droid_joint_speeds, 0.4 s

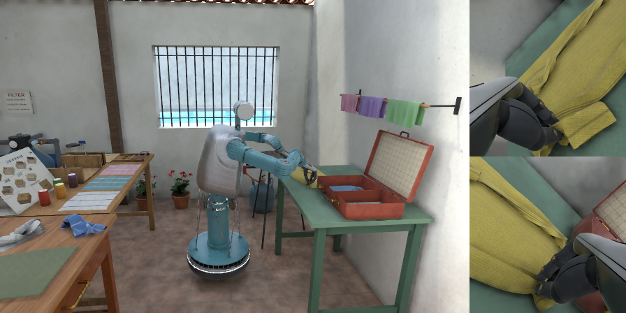R joints 92 39 -80 109 44 -78 68, 602 -142 32, 3 0 -100, 100 4 3, 0, tips 13 38 125, 21 51 126, 4 51 125. L joints 91 43 -81 127 43 -91 82, 523 146 35, -1 0 -100, -100 -4 1, 0, tips 14 -35 125, 21 -48 125, 4 -48 125. Torso joints 154. Base. Camera 44 -1812 682, 4 96 -27, 100 -4 0

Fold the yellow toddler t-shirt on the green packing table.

[0.03, -0.02, 0.02, -0.05, 0.07, -0.03, -0.03, 1.00, 0.000, 0.000, 0.000, 0.000, 0.000, 0.000, 0.000, 0.000, 0.000, 0.07, -0.01, 0.06, -0.05, 0.10, -0.02, -0.06, 1.00, 0.000, 0.000, 0.000, 0.000, 0.000, 0.000, 0.000, 0.000, 0.000, 0.000, 0.000, 0.000, 0.000]
